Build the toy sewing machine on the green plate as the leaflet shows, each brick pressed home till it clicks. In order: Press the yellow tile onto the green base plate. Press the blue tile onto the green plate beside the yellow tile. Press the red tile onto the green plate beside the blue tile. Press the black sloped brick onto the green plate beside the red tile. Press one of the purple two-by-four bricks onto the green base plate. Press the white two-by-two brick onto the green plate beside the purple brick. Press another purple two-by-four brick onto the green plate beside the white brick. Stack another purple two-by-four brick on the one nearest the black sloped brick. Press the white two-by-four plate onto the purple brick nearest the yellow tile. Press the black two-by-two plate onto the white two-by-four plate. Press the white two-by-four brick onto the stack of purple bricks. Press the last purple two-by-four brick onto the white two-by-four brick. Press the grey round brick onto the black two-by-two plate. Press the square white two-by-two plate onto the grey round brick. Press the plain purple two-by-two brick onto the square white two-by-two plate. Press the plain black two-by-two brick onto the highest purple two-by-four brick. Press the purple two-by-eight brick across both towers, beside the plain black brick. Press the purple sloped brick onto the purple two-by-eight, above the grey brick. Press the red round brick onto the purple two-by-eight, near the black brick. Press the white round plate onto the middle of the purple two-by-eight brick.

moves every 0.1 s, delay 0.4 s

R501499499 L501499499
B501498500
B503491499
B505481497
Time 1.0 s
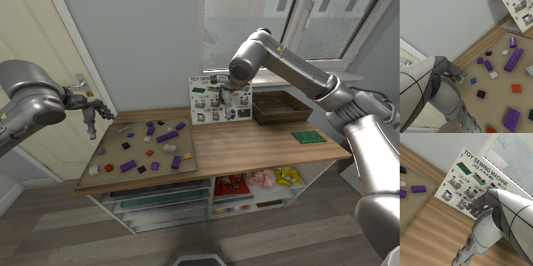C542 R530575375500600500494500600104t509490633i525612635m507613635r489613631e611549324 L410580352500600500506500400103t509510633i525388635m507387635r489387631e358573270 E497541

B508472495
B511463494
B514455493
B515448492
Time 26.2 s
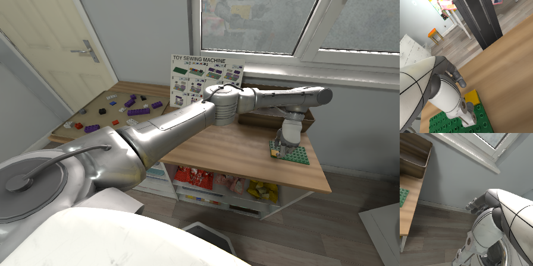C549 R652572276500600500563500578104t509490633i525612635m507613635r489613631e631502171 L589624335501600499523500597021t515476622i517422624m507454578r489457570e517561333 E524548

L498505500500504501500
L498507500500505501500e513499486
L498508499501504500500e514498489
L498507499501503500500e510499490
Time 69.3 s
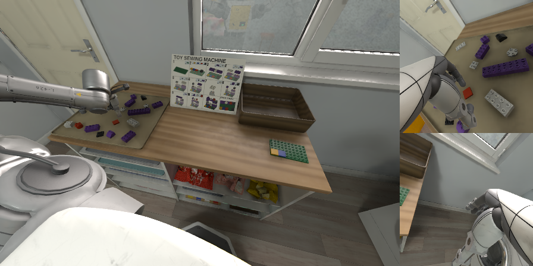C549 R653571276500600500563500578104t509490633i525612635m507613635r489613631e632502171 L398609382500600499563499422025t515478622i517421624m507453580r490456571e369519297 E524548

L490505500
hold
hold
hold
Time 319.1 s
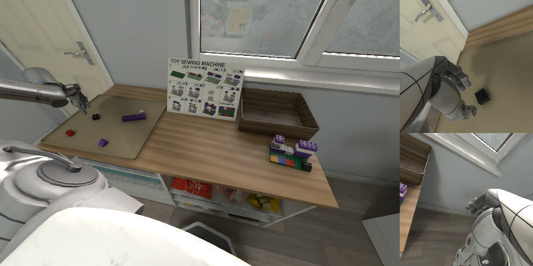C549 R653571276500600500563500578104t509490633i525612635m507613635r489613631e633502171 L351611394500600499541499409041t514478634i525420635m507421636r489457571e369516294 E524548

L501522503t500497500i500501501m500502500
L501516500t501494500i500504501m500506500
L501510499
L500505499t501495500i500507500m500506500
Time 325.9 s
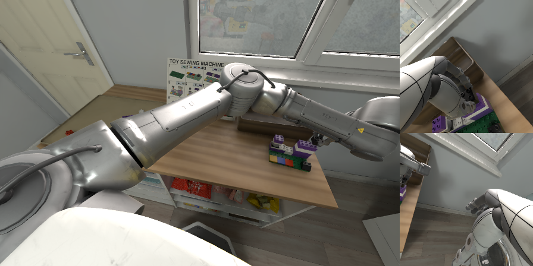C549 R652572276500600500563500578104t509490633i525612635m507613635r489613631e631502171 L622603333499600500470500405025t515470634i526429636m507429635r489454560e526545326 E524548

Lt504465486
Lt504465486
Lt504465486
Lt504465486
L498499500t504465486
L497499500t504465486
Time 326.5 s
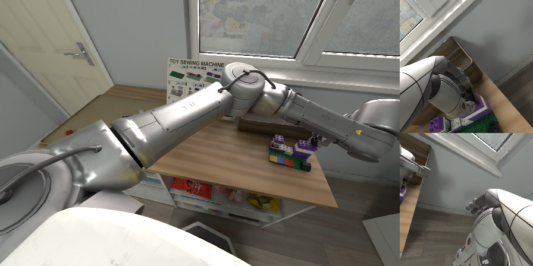C549 R652572276500600500563500578104t509490633i525612635m507613635r489613631e631502171 L623604333500600500470500405025t515470634i526429636m507429635r489454560e526545326 E524548

Lt504465486
Lt504465486
Lt504465486
Lt504465486
L498500499t504465486
L497501499t504465486
L497502499t504465486
L498503500t504465486
L498504500t504465486
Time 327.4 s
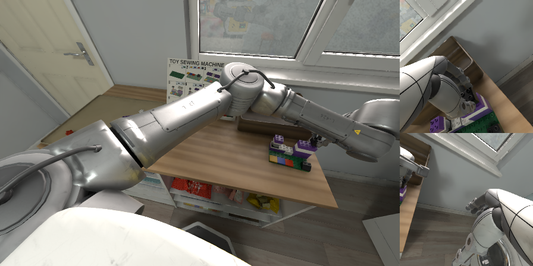C549 R652572276500600500563500578104t509490633i525612635m507613635r489613631e631502171 L622604333500600500470500405025t515470634i526429636m507429635r489454560e526545326 E524548

L499505499t504465486e503501498
L499506499t504465486e503498497
L499509499t504465487e504497495
L498512499t504465487e503499497
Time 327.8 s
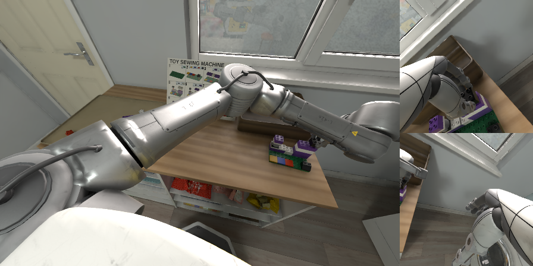C549 R652572276500600500563500578104t509490633i525612635m507613635r489613631e631502171 L622606333500600500470500405025t515470634i526429636m507429635r489454560e525546326 E524548

Re502499502 L498516499t504465486m499517493e504501496
L499518499t504465486e503503496
Lt504465486
Lt504465487
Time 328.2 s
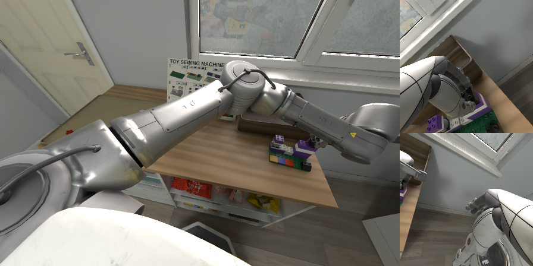C549 R652571276500600500563500578104t509490633i525612635m507613635r489613631e632502172 L622607334500600501470501405025t515470634i526429636m507429635r489454560e526544326 E524548

Lt504465487
L498517499t504465487
L498512499t504465487
L498503499t504465487
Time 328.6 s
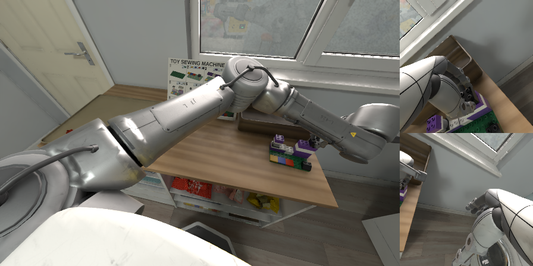C548 R653571277500600500563500578104t509490633i525612635m507613635r489613631e632502173 L623607334501600501470501405025t515471634i525430635m507429634r489454560e527542326 E524548

L498498499t504465487
L498494499t504465486
L498493498t504464486
Lt504465487
Lt504465487
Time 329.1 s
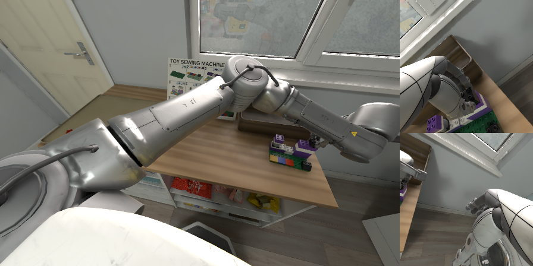C549 R653571277500600500563500578104t509490633i525612635m507613635r489613631e632502172 L623606334500600500470501405025t515471634i525430635m507429635r489454560e527541326 E524548

Lt504465486
Lt504465486
Lt504465487
Lt504465487
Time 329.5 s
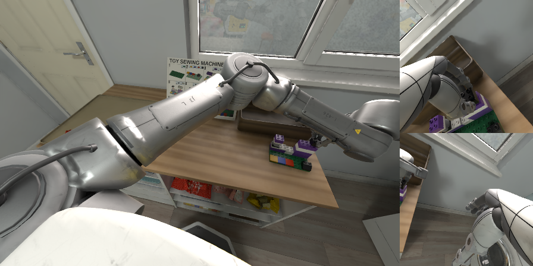C549 R652571276500600500563500578104t509490633i525612635m507613635r489613631e631501171 L622605333500600500470500405025t515471634i526429636m508429635r489454560e526540326 E524548

Lt504465487
L499498500t504465487
L500499500t504465487
L500501500t504465487
L499504499t504465487
L498505499t504465486
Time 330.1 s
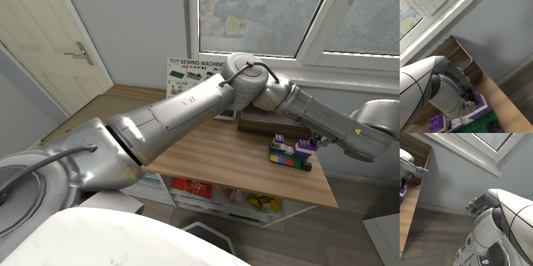C549 R652571276500600500563500578104t509490633i525612635m507613635r489613631e631501171 L622605333500600500470500405025t515471634i526429636m508429635r489454560e526540326 E524548

L498507500t504465486
L498508500t504465487
L498510500t504465487
L499512499t504465486
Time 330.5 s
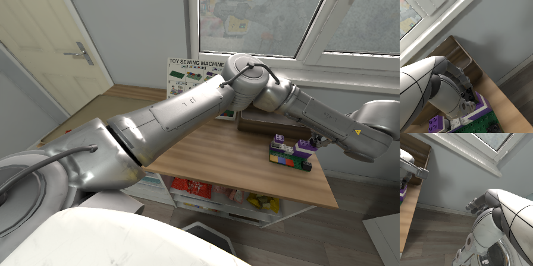C549 R652571276500600500563500578104t509490633i525612635m507613635r489613631e631501171 L622605333500600500470500405025t515471634i526429636m508429635r489454560e526540325 E524548

L499514499t504465486
Lt504465486
Lt504465487
Lt504465487
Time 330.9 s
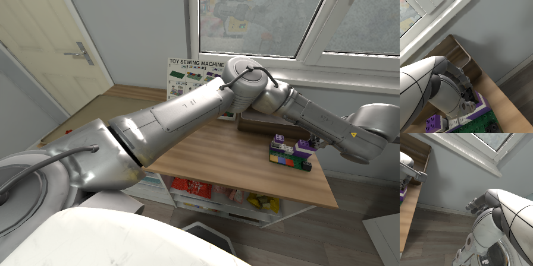C549 R652571276500600500563500578104t509490633i525612635m507613635r489613631e631501172 L622607333500600501470501405025t515471634i526429635m508429635r489454560e527542326 E524548

Lt504465487
L498509499t504465487
L498502499t504465487
L499499499t502481495i499509497m499509497
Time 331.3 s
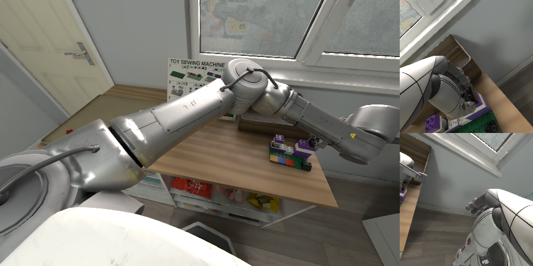C548 R652571277500600500563500578104t509490633i525612635m507613635r489613631e632502172 L623608334501600501470501405025t515471634i526430635m508429634r489454560e527543326 E524548

L499499499t500500499i500501500m500501500
L498498499t500501500i500499500m500500499
Lm500499500e503496497
L498493499t500499500i500499500
L498484499t500499500i500499500m500499500
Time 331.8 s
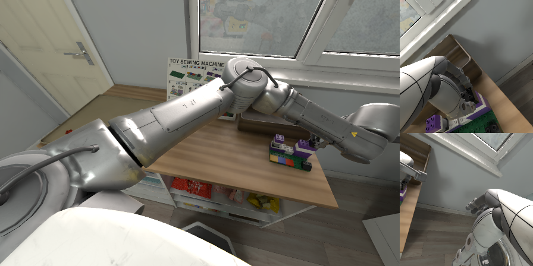C549 R652571276500600500563500578104t509490633i525612635m507613635r489613631e631502172 L622607333500600500470500405025t515471634i526430635m507429635r489454560e526542325 E524548

L490479502500499500500t500503500i500495500m500495500r500500501
L477479507500498500500t499506500i500493500m500491500r500502505
L462485512500498500500t499505500m500494500r500503507
L451495516500497500500t500502500r500503507e465491531
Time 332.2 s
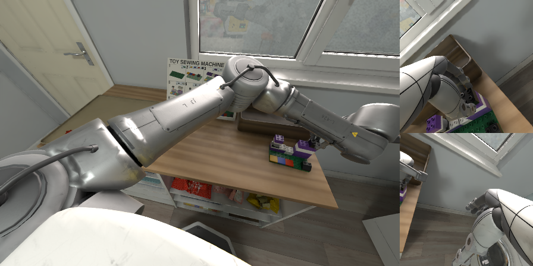C549 R652572276500600500563500578104t509490633i525612635m507613635r489613631e631501171 L622607333500600500470500405030t515474634i526428636m507427635r489454560e526541325 E524548

L446503518499496500500m499500500r500501506e460495532
L445506518499496501500r500500504e460499529
L445506518499496501500e459498526
L445505517500496501500r500500501e459499523
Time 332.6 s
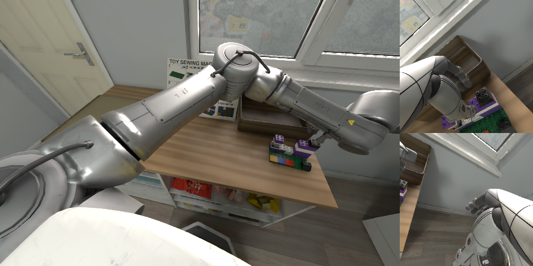C549 R652572276500600500563500578104t509490633i525612635m507613635r489613631e631501172 L614599336500600501472501404041t514478634i526421636m507420635r489456564e519536332 E524548

L444505517500496501500r500500501e455500522
L444505517500496501500e455500519
L444505517499496501500e454499516
L444504517499496501500
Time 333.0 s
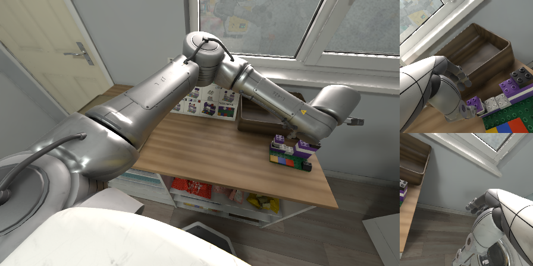C549 R652572276500600500563500578104t509490633i525612635m507613635r489613631e631501171 L592601343501600500477500403042t514478634i526421636m507420635r489457570e501533345 E524548

L444504516499496501500
L444504516500496501500
L444503516500496501500e451498505
L444503516500496501500e450497502
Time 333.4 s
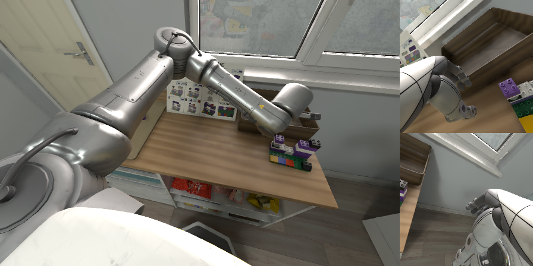C549 R652572276500600500563500578104t509490633i525612635m507613635r489613631e631501171 L570603350501600501482501402042t514478634i526421636m507420635r489457571e481533353 E524548

L445503516500496501500e450497499
L444504515499496501500
L445502515499496501500
L444502514500496501500
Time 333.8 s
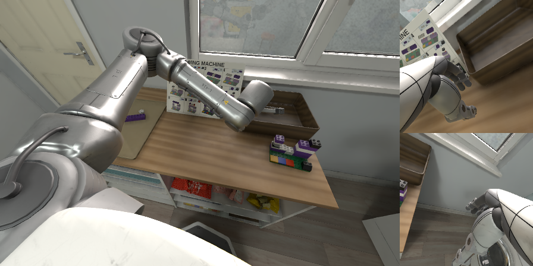C549 R652571276500600500563500578104t509490633i525612635m507613635r489613631e631501171 L547604357500600500488500401042t514478634i526421636m507420635r489457571e460533357 E524548

L444502514500496500500e447498486
L445502513500496500500e447497483
L445501513500496500500e450496479
L444501513500496501500e451496476
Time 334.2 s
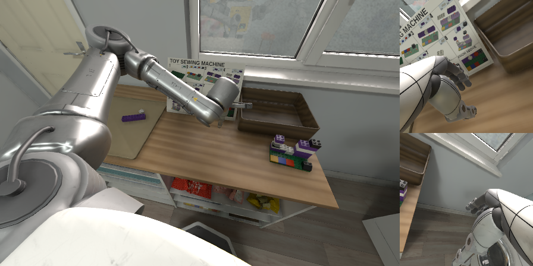C549 R652571276500600500563500578104t509490633i525612635m507613635r489613631e631501171 L524606364500600500494500400042t514478634i526421636m507420635r489457571e437532356 E524548

L444500513500496501500e453495473
L444501513500496500500e455495470
L444501513500496500500
L444501512500496500500
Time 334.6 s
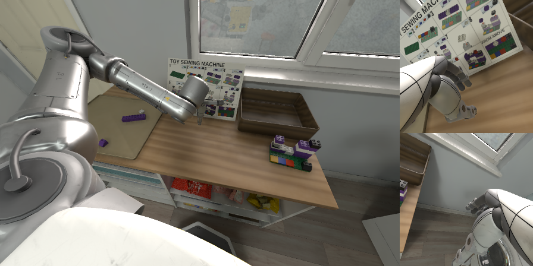C549 R653572276500600500563500578104t509490633i525612635m507613635r489613631e632501171 L501607370500600500499500400042t514478634i526421636m507420635r489457571e414531348 E524548

L445500512500496500500
L445500512500496500500
L444500512500496500500
L444500511500496501500
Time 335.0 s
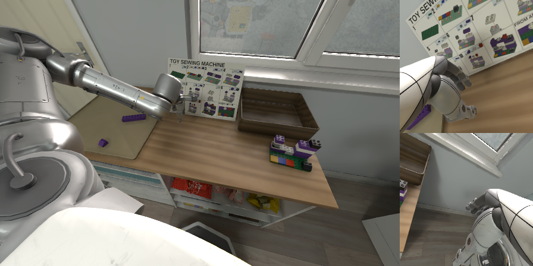C549 R653572276500600500563500578104t509490633i525612635m507613635r489613631e632501171 L478607376500600500505500400042t514478634i526421636m507420635r489457571e395529336 E524548

L444500511500496501500
L445500511500496500500
L445500511500496500500
L446500512501496500500
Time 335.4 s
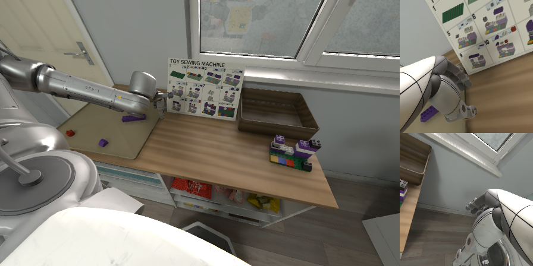C549 R653572276500600500563500578104t509490633i525612635m507613635r489613631e632501171 L455608381500600499510499401042t514478634i526421636m507420635r489457571e380527320 E524548

L449501511
L454501509
L462502507
L470503506
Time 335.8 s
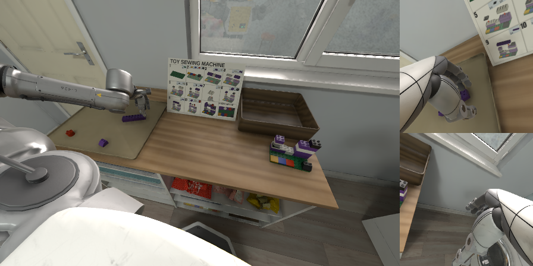C549 R653572276500600500563500578104t509490633i525612635m507613635r489613631e632502171 L431608386500600499516499401042t514478634i526421636m507420635r489457571e372524307 E524548

L479504504
L486505502
L493505500
hold
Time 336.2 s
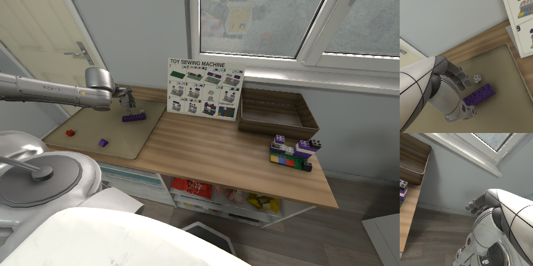C549 R653572276500600500563500578104t509490633i525612635m507613635r489613631e632502171 L412609391500600499518499402042t514478634i526421636m507420635r489457571e369521299 E524548

L500500499
L500499499
hold
hold
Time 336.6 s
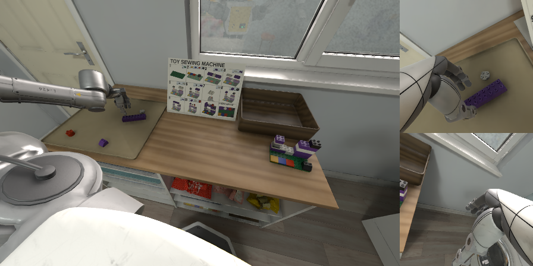C549 R653572276500600500563500578104t509490633i525612635m507613635r489613631e632502171 L406611392500600499518499402042t514478634i526421636m507420635r489457571e369521298 E524548

hold
L501499499
L502499499
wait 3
L501504502
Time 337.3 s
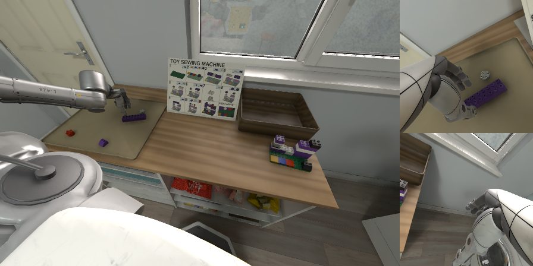C549 R653572276500600500563500578104t509490633i525612635m507613635r489613631e632502171 L406612392500600499518500402042t514478634i526421636m507420635r489457571e369521298 E524548

L503510505
L505519508
L506524510
L505525507
L502521503t500499500i500502500m500501500
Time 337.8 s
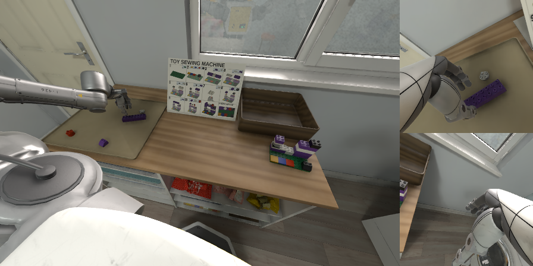C549 R653572276500600500563500578104t509490633i525612635m507613635r489613631e632502172 L406613393500600500518500402042t514478634i526421636m507420635r489457571e369522299 E524548

L500516500t501495500i500506500m500504500
L500511499
L500505499i500506500m500504500
Lt501497500i500506499m500504500
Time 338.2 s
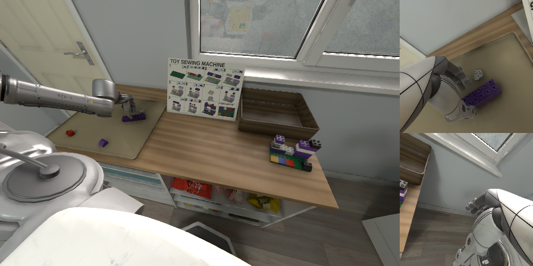C549 R653572276500600500563500578104t509490633i525612635m507613635r489613631e632502171 L409623396500600499518499402042t514478634i526421636m507420635r489457571e372526306 E524548

L500499499t500497500i500506499m500504500
Lt500501500i500501500m500504500
Lm500504500
Lm500504500
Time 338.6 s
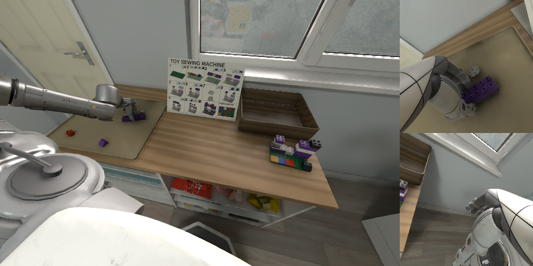C549 R653572276500600500563500578104t509490633i525612635m507613635r489613631e632502171 L409627397500600499518499402032t515474634i526427636m506424635r489457571e372528309 E524548

Lt501494499i499503499m500502499
Lt502479495i498510497m500507497r500499497
L500498499t503467489i498515495m500512494r500500497
L500490499t504465487i498517494m499515493r500500497
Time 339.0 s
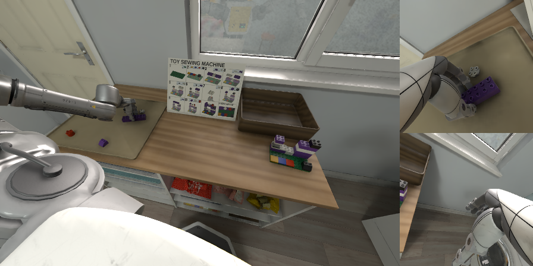C549 R653572276500600500563500578104t509490633i525612635m507613635r489613631e632502171 L409627397500600499518500402030t514475634i526429636m506429635r489457571e372528309 E524548

L504481498t503466488i498518494m499516493r500500497
L520479494500502500500t503467488r500500497
L537481491500503500500t503467488r500500497
L549486488500504500500t503467487r500499497
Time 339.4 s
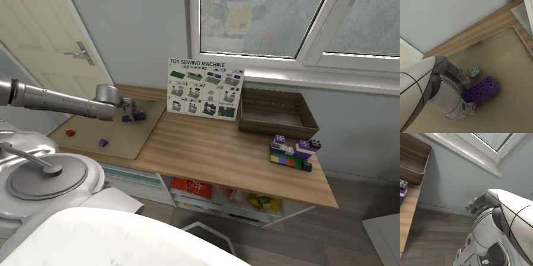C549 R653572276500600500563500578104t509490633i525612635m507613635r489613631e632502171 L409627396500600499518499402026t515472634i526430635m507429635r489456569e372528309 E524548

L554489487500504500500t503466487r500499497
L555491486500504500500t503467487r500499497
L555491486500505500500t503467488r500499497
L554491485500505500500t503467488
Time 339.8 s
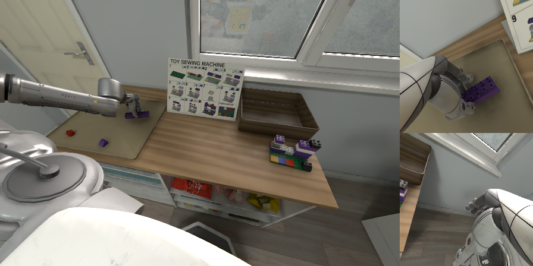C549 R653572276500600500563500578104t509490633i525612635m507613635r489613631e632502172 L419619394500600500515500401025t515472634i526430635m507430635r489456565e372526308 E524548

L554491484500505500500t503467488r500499499e519504527
L554492484500504499500t503467488r500499499e522505529
L554491484500504499500t503467488
L553492483499505500500t503467488
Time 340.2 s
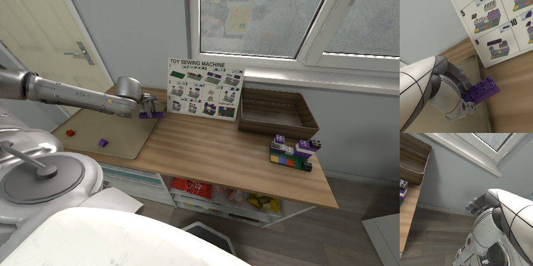C549 R653572276500600500563500578104t509490633i525612635m507613635r489613631e632502171 L442615389499600500509500400025t515472634i526430635m507430635r489455561e376529315 E524548

L554491482500505500500t503467488
L553491481500505500500t503467488
L553491480500505500500t503467488e537504531
L552491481500504500500t503467488e542502531
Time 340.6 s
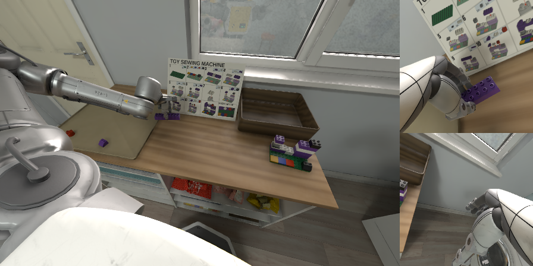C549 R653572276500600500563500578104t509490633i525612635m507613635r489613631e632502171 L465612382500600500503500400025t515472634i526430635m507430635r489454560e384531326 E524548

L553492481500504499500t503467488e545503529
L553493481499505499500t503467488e547503526
L553493481499505500500t503467488
L553492482500505500500t503467488
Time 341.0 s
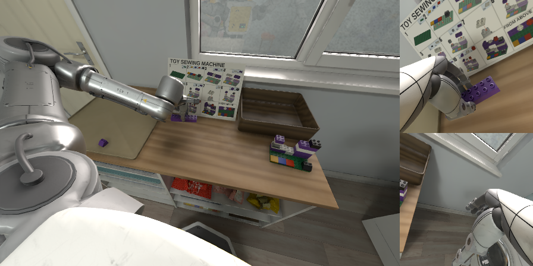C549 R653572276500600500563500578104t509490633i525612635m507613635r489613631e632501171 L487608374499600501496501400025t515472634i526430635m507430635r489454560e397534339 E524548

L553493483500505499500t503467488
L553494483500504499500t503467488e555501515
L553494483500504499500t503467488e558499511
L553494483500505500500t503467488e555498508
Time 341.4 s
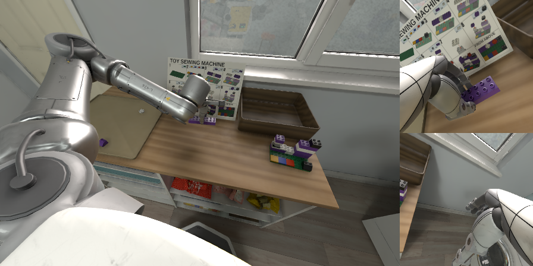C549 R653571276500600500563500578104t509490633i525612635m507613635r489613631e632501171 L510605367500600500489500401025t515472634i526430635m507430635r489454560e417535350 E524548

L553495483500505500500t503467488
L553494484501505499500t503467488
L552494484501504499500t502467488
L552494484500504499500t502467488e551499495
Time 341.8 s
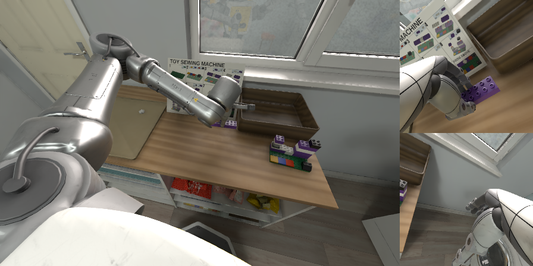C549 R653572276500600500563500578104t509490633i525612635m507613635r489613631e631501171 L533604360500600500483500401025t515472634i526430635m507430635r489454560e440536357 E524548

L553495484500505499500t502467488e552497491
L553495484500505499500t502467488
L553495484500505499500t502467488
L552494485500504499500t502467488
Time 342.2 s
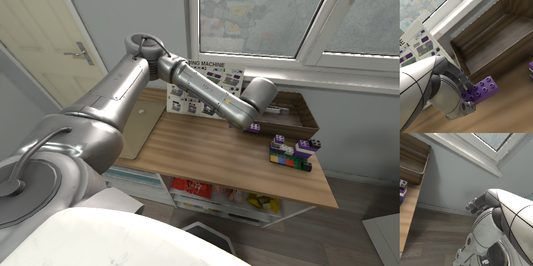C549 R652572276500600500563500578104t509490633i525612635m507613635r489613631e631501171 L555601353499600500477500403025t515472634i526430635m507430635r489454560e463536358 E524548

L551495485501503499500t502467488e547501481
L546498486t502467488e543501480
L540501488t502467488
L531505491t502467488
